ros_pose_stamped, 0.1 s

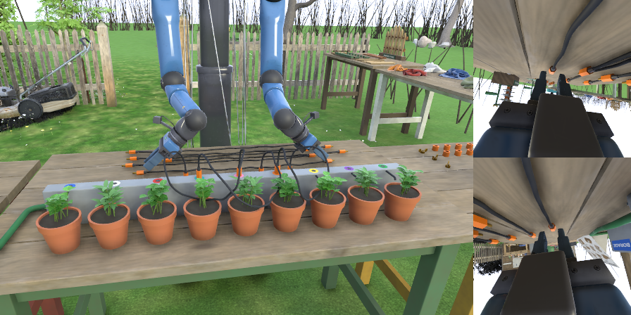R 449 -299 38, 1 -74 -67, 100 1 0, 24. L 456 333 38, -7 74 -67, -100 -10 0, 24. Base. Camera 1506 -200 518, -90 18 -40, 18 98 2
right_pose: {position: {x: 0.4489, y: -0.2995, z: 0.0383}, orientation: {x: 0.641, y: 0.651, z: -0.286, w: 0.287}}
right_gripper: {position: 0.0244}
left_pose: {position: {x: 0.4559, y: 0.3328, z: 0.0377}, orientation: {x: -0.677, y: 0.613, z: 0.300, w: 0.275}}
left_gripper: {position: 0.0244}
base: {forward: 0.0000, left: 0.0000, turn_left: 0.000}

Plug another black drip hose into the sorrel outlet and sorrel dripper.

right_pose: {position: {x: 0.4494, y: -0.3151, z: 0.0269}, orientation: {x: 0.641, y: 0.649, z: -0.286, w: 0.293}}
left_pose: {position: {x: 0.4541, y: 0.3485, z: 0.0261}, orientation: {x: -0.677, y: 0.613, z: 0.300, w: 0.276}}
